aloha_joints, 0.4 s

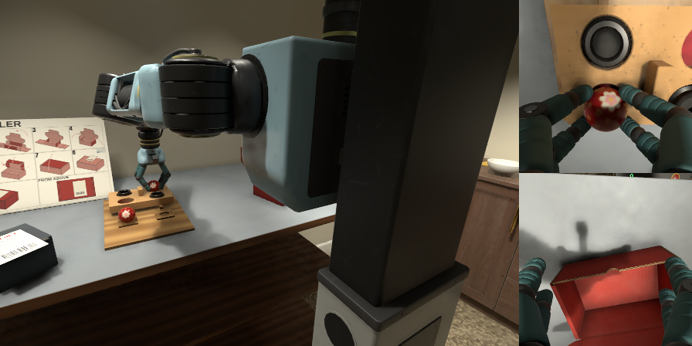R joints 113 70 -113 127 -85 84 142, 381 -253 155, 0 0 -100, -5 100 0, 112, tips 19 -66 131, 19 66 131, -19 66 131, -19 -66 131. L joints 88 23 -108 46 -79 73 112, 627 232 57, 4 1 -100, 1 100 1, 24, tips 19 20 130, 19 -20 130, -19 -22 131, -19 22 131. Torso joints 661. Base. Camera -303 352 385, 82 -48 -30, -49 -87 2
[1.537, 0.396, -1.890, 0.806, -1.378, 1.277, 1.956, 0.21, 0.019, 0.020, 0.130, 0.019, -0.020, 0.130, -0.019, -0.022, 0.131, -0.019, 0.022, 0.131, 1.968, 1.229, -1.972, 2.225, -1.486, 1.471, 2.485, 1.00, 0.019, -0.066, 0.131, 0.019, 0.066, 0.131, -0.019, 0.066, 0.131, -0.019, -0.066, 0.131, 0.661, 0.000, 0.000, 0.000]

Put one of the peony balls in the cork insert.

[1.551, 0.403, -1.889, 0.818, -1.377, 1.288, 1.961, 0.25, 0.019, 0.023, 0.130, 0.019, -0.023, 0.130, -0.019, -0.025, 0.131, -0.019, 0.026, 0.131, 1.969, 1.229, -1.972, 2.225, -1.486, 1.471, 2.485, 1.00, 0.019, -0.066, 0.131, 0.019, 0.066, 0.131, -0.019, 0.066, 0.131, -0.019, -0.066, 0.132, 0.661, 0.000, 0.000, 0.000]
